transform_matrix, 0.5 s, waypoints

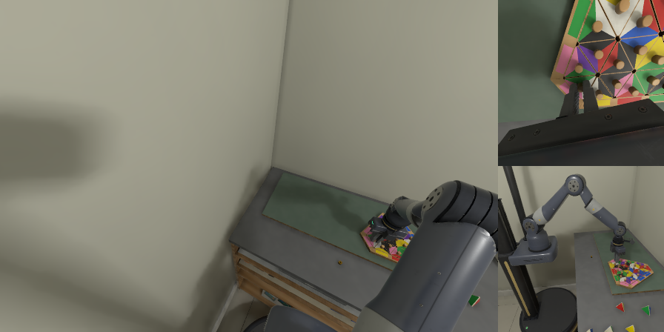R 573 -147 42, -1 0 -100, 17 -99 -1, 11. Base. Camera 17 190 768, 68 33 -66, 44 -90 0
matrix: 0.986 0.169 -0.009 0.573 0.169 -0.986 0.005 -0.147 -0.008 -0.006 -1.000 0.042; gripper: 0.011
base: 0.000 0.000 0.000

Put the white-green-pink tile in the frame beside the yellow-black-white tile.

matrix: 0.986 0.169 -0.009 0.573 0.169 -0.986 0.005 -0.148 -0.008 -0.007 -1.000 0.044; gripper: 0.024
